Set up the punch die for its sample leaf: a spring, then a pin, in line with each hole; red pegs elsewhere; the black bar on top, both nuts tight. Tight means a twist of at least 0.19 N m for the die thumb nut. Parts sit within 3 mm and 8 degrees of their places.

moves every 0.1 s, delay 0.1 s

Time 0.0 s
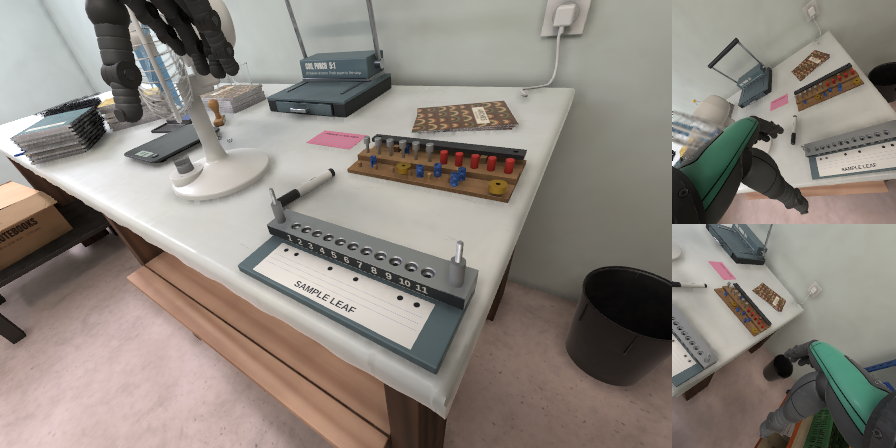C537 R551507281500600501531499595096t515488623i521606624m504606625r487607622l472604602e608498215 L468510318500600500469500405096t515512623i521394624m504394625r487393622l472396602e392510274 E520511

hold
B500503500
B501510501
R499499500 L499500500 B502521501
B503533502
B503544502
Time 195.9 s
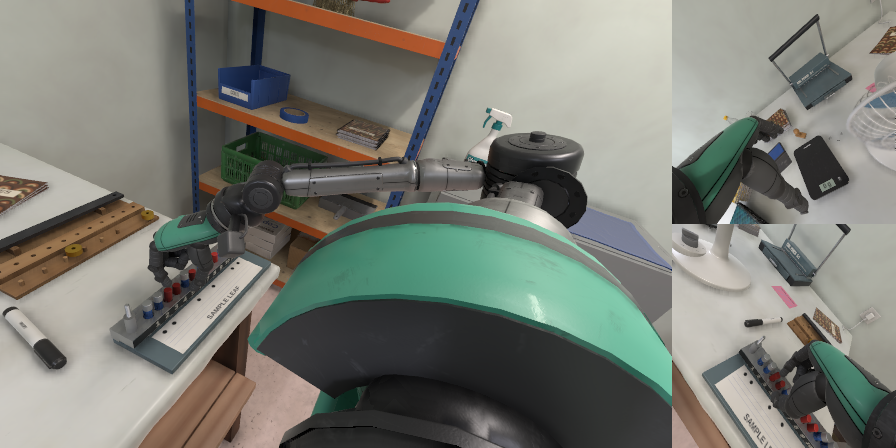C533 R460600339494600500400494497014t515526624i515567626m506543573r490540564l479539559e567529336 L383522203499600500595501468096t515512623i521394624m504394625r487393622l472396602e426533135 E428530

R500511500r500501501
R501512500r500501501
R502514500
hold
Ri499500500
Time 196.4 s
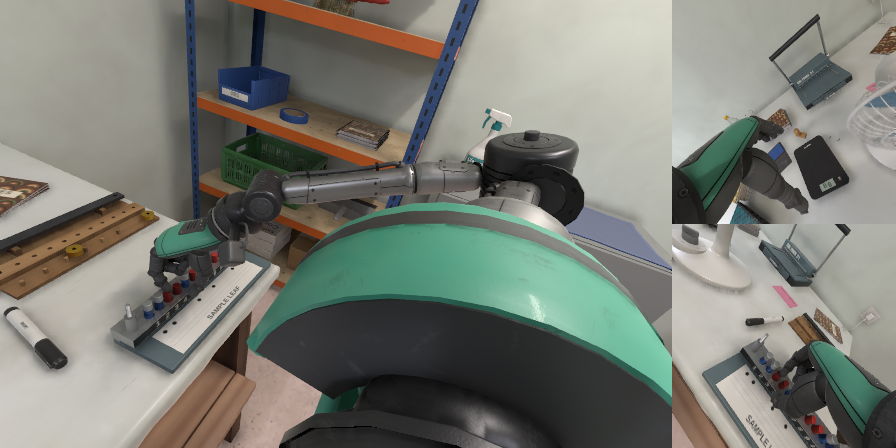C533 R459602339492600500400492497014t515526624i515567625m506544574r490540566l479539560e566529337 L383523203499600500595501468096t515512623i521394624m504394625r487393622l472396602e426533136 E428530

hold
hold
hold
R503512502
R503514502
R503514502
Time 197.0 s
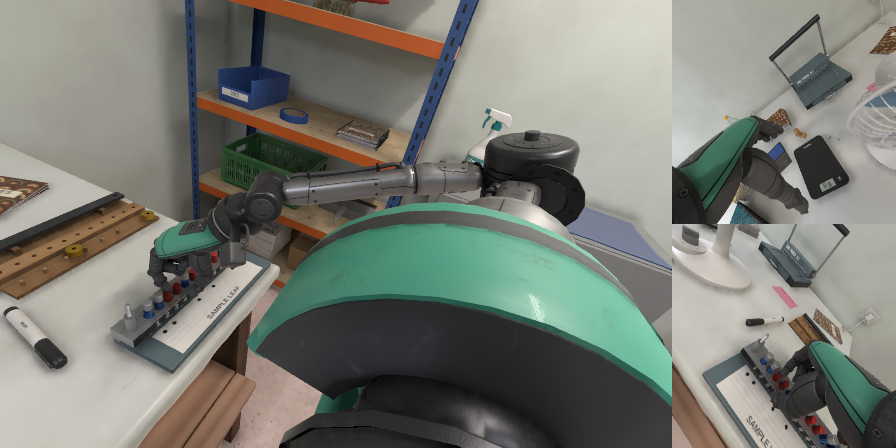C533 R459602339491600500400491497014t515526624i515567625m506544574r490540566l479539560e566529337 L383523203499600500595501468096t515512623i521394624m504394625r487393622l472396602e426533136 E428530

hold
hold
R502507501t500495500i500507501
R500501501i500509501
R499497501i500509501
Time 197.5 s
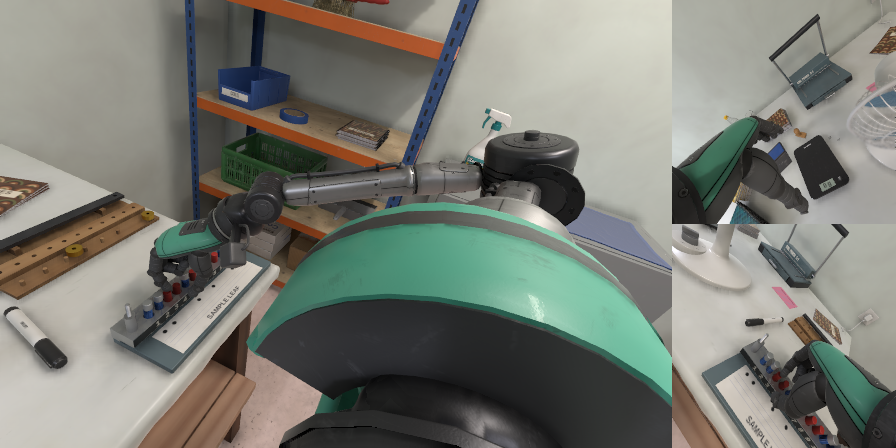C533 R459602339492600500400492497017t515524624i515568625m506544574r490540566l479539560e567529337 L383523203500600500595501468096t515512623i521394624m504394625r487393622l472396602e426533136 E428530

R498493501i500508501
R495486502500501499500i500501500
R489482505500502500500i500497500
R473484513500504500500
R459490520500506500500
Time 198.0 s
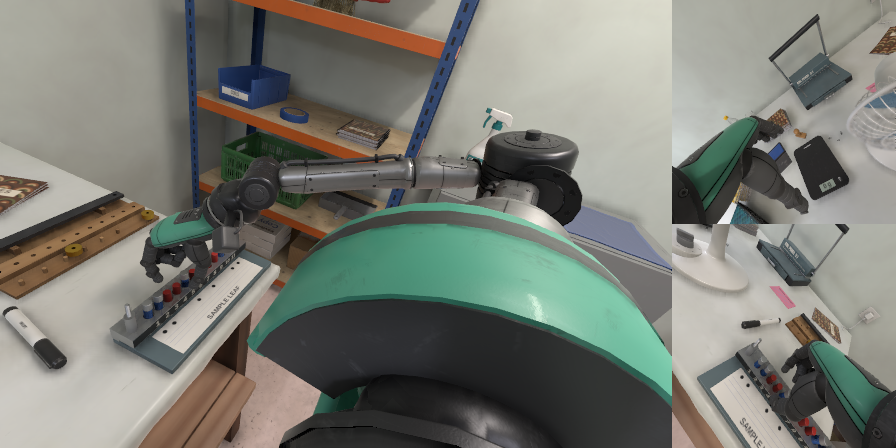C533 R456597340494600500400494499022t515521624i515574626m506544574r490540566l479539560e563530339 L383522203499600500595501468096t515512623i521394624m504394625r487393622l472396602e426532136 E428530

R450496525500507500500
R448499527501508500500
R448500527501508500500
R448500526501508500500
R448500526501508501500
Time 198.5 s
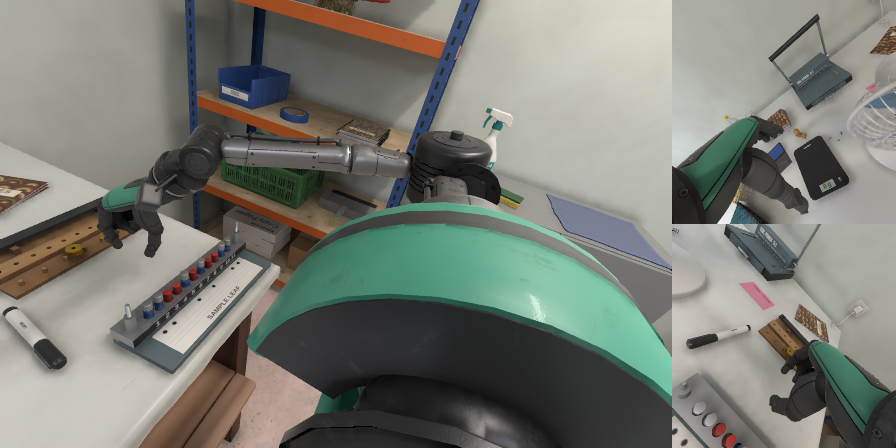C533 R432595352494600500401494512022t515521624i515573626m506544574r490540566l479539560e540539349 L383522203499600500595501468096t515512623i521394624m504394625r487393622l472396602e426532135 E428530

R447501527501508501500e447513506
R448501527501507501500e447511502
R448501527502507500500
R449505527501508500500
R449507527501508501500
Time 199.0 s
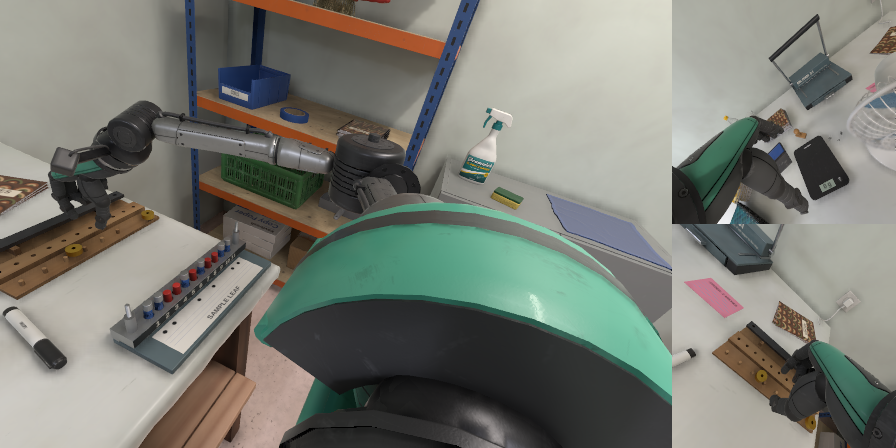C533 R406595365495600501403495524022t515521624i515573626m506544574r490540566l479539560e513546349 L383522203499600500595501468096t515512623i521394624m504394625r487393622l472396602e426532135 E428530

R453512525502507501500
R460517521502507501500
R474519514
R488518507501503501500
R497513503
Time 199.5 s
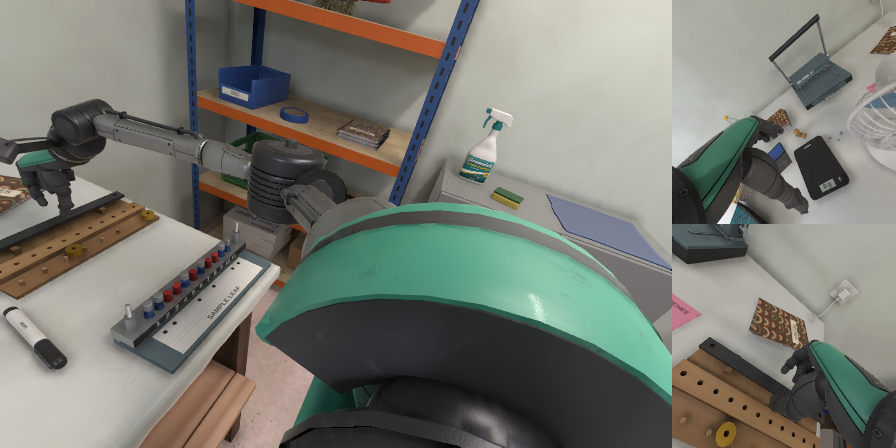C533 R387603375495600501406495534022t515521624i515573626m506544574r490540566l479539560e493551342 L383523203500600500595500468096t515512623i521394624m504394625r487393622l472396602e426532135 E428530

R500507501
hold
hold
hold
R500507500t500505500i500494500
